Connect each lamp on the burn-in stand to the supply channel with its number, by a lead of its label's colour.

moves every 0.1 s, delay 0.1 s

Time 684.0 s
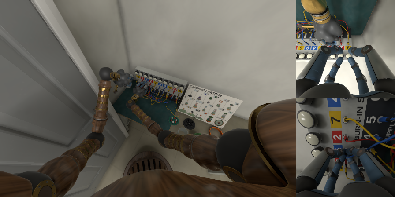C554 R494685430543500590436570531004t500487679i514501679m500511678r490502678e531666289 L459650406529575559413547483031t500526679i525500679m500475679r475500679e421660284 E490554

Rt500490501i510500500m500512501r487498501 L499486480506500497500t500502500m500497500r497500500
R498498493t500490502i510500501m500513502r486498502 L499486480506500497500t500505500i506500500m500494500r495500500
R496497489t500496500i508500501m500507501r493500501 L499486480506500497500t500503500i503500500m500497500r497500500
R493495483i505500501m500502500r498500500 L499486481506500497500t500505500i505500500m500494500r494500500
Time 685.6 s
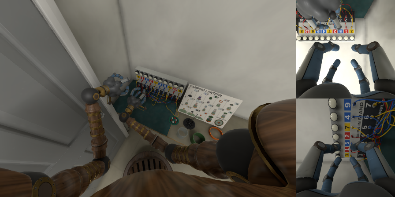C554 R487674392542503591435571528051t500464679i535500679m500535678r465500678e541673270 L457630380538548579421562500060t500539679i540500678m500460678r460500678e433673254 E490554

R521505463489500506500t500497500i503500500m500503500r497500500
R528508466487500507500t500493500i507500500m500508500r493500500
R533511467485500509500t500497500i503500500m500503500r497500500
R534513469484500509500t500493500i508500500m500508500r492500500
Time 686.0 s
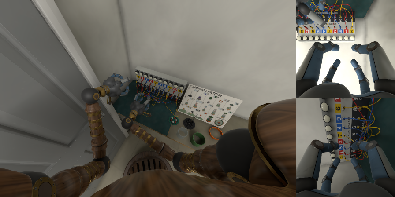C554 R496677376540523589428567515064t500458679i541500679m500541678r459500678e553675259 L457630380538548579421562500060t500539679i540500679m500460678r460500679e432673254 E490554

R534513469484499509500t500497500i503500500m500503500r497500500e530500477
R534513469484499509500t500493500i508500500m500507500r492500500
R533512469484500509500t500497500i503500500m500503500r497500500
R534512469484500509500t500493500i508500500m500508500r492500500
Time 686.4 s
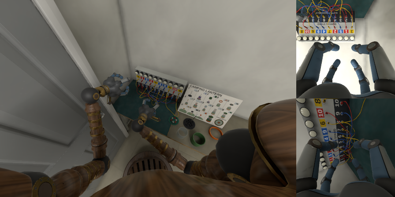C554 R510684362533550580419558497077t500451679i548500679m500548678r452500678e567675247 L457630380538548579421562500060t500539679i540500679m500460678r460500679e432673254 E490554

R533512470485499509500t500489500i511500500m500511500r489500500
R530511474486500508500
R524510478488500506500t500495500
R517507484491500504500
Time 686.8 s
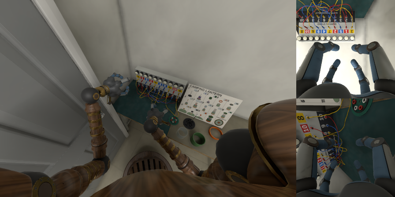C554 R523690350524570567412545485098t500441679i558500679m500558679r442500679e578672235 L457630380538548579421562500060t500539679i540500679m500460678r460500679e432673255 E490554

R511504489494500503500
R506502494
R502500498 L500499499
hold
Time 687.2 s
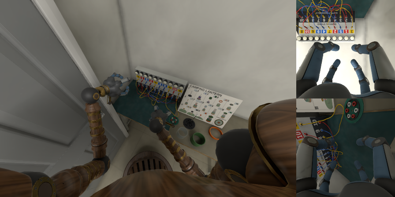C554 R528692346521576562410540481099t500440679i559500679m500559679r441500679e582670230 L457630380538548579421562500060t500539679i540500679m500460678r460500679e432673255 E490554

hold
hold
hold
R500498499 L500497499
R500492499e500493502 L500492499e499492500
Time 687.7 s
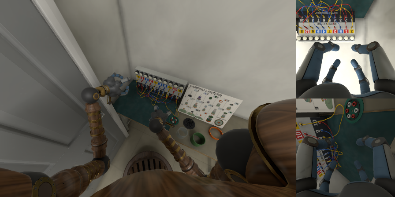C554 R528692346521576562410540481099t500440679i559500679m500559679r440500679e581670230 L457630380538548579421562500060t500539679i540500679m500460678r460500679e432673255 E490554

R500485499e501484501 L500485499e499484499
R500479499e500480501 L500478498e499479501
R500474499e498481502 L500474498e497478505
R500474499e498481502 L501475499e497478505
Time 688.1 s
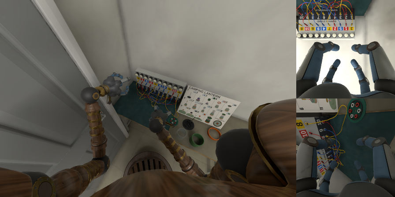C554 R528691346521576562411541481099t500440679i559500679m500559679r440500679e582671231 L457629380538548579421562500060t500540679i540500679m500460678r460500678e431674255 E490554

R500478500e499480501 L500479499e499479502
R501480500e499480501 L500479499e500480501
R501480499e499480500 L500479499e500480500
R500480498e500480500 L501480499e500480500
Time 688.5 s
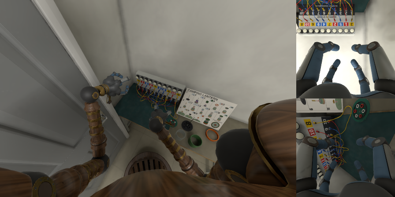C554 R528690346521576562411541481099t500440679i559500679m500559679r440500679e581672231 L457628380538548579421562500060t500540679i540500679m500460678r460500679e431674256 E490554

R500480499e500480501 L500480499e500480500
R500480499e500480501 L500480499e500480500
R500483499e500480499 L500483499e502481497
R500490499e501484498 L500490498e503485495
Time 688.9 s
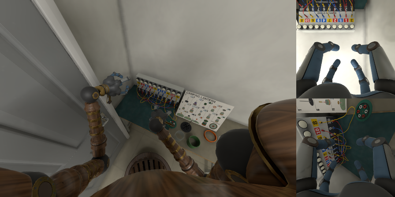C554 R528691346521576562410540481099t500440679i559500679m500559679r440500679e581672231 L457629380538548579421562500060t500540679i540500679m500460678r460500679e431674256 E490554

hold
hold
hold
hold
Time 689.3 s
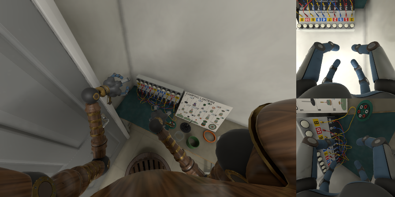C554 R528692346521576562411541481099t500440679i559500679m500559679r440500679e582670231 L457630380538548579421562500060t500540679i540500679m500460678r460500679e432673254 E490554

hold
R504501496498500501500t500498500i502500500m500502500r498500500
R508504493496500502500t500497500i503500500m500503500r497500500
R514508491494499504500
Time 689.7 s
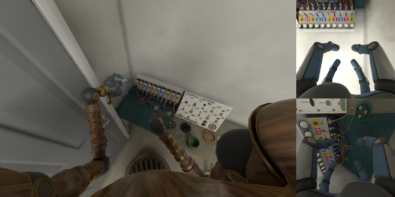C554 R529693345520577560410539481101t500439679i560500679m500560679r440500679e582670230 L457630380538548579421562500060t500540679i540500678m500460678r460500679e432673254 E490554

R519511488491499505500t500498500i503500500m500503500r497500500
R525514484489499506500t500498500 L501499499
R528517481487499508500t500497500i503500500m500503500r497500500
R530518480486499509500
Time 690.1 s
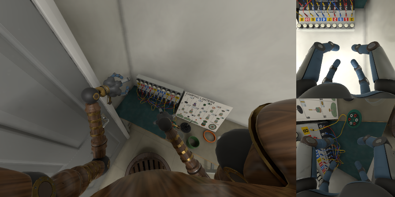C554 R537699339513586549408528474107t500437679i563500679m500563678r437500678e585668224 L457630380538548579421562500060t500540679i540500679m500460678r460500679e432673254 E490554

R530518480485499508500t500497500i503500500m500503500r497500500
R530518480485499508500i503500500m500503500
R530519481485499508500t500498500i503500500r497500500
R531519480486499508500
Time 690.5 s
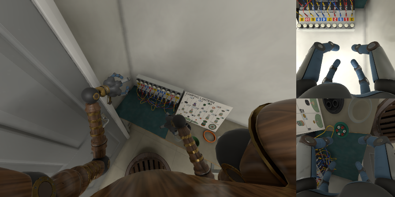C554 R550708330500596528406509468113t500434679i566500679m500566678r434500678e587664216 L457630380538548579421562500060t500540679i540500678m500460678r460500679e431673255 E490554

R530519480487499507500t500499500
R531519479489499506500
R530519478491500505500
R527517479494500503500
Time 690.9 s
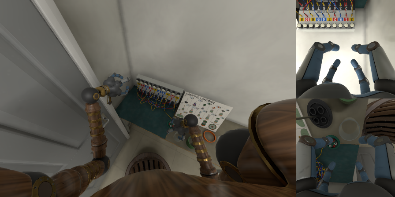C554 R564717321489599510406493466115t500433679i568500679m500567678r432500678e587663212 L457630380538548579421562500060t500540679i540500678m500460678r460500679e431673254 E490554

R523514482
R516509487499500500500
R511506491 L499499499
R505502495
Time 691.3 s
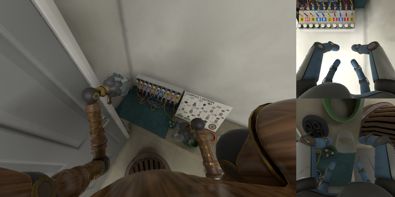C554 R573723314487599506406489467115t500433679i568500679m500567678r432500678e589659207 L457630380538548579421562500060t500540679i540500678m500460678r460500679e431673255 E490554

hold
hold
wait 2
R499500499
R498500499
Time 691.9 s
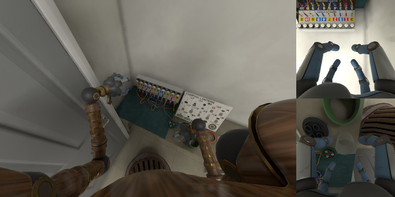C554 R574723313487599506406490467115t500433679i568500679m500567678r432500678e590659205 L457630380538548579421562500060t500540679i540500678m500460678r460500679e431673255 E490554

hold
hold
hold
R500506499t500504500i495500500m500496500r505500500
R499513499t500503500m500495500
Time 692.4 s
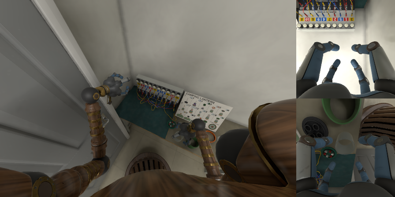C554 R573723313487599506406490467115t500433679i568500679m500567678r432500678e590659205 L457630380538548579421562500060t500540679i540500678m500460678r460500679e431673255 E490554

R499519500t500502500i498500500m500498500r501500500
R499523500t500505500i495500500m500495500r505500500
R499522499i495500500
R500518499t500505500i495500500m500495500
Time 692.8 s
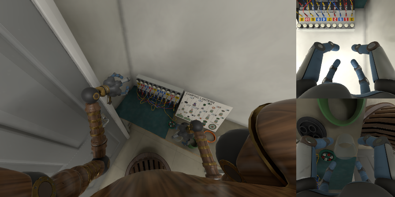C554 R573731314487599505406490467107t500436679i563500679m500563678r436500678e590659206 L457630380538548579421562500060t500540679i540500678m500460678r460500679e431673255 E490554

R500514499t500501500i498500500m500498500
R500510499t500505499i493500499m500493499r507500499
Rt500501500i499500500m500499500r501500500
Rt500505499i494500499m500494499r506500499
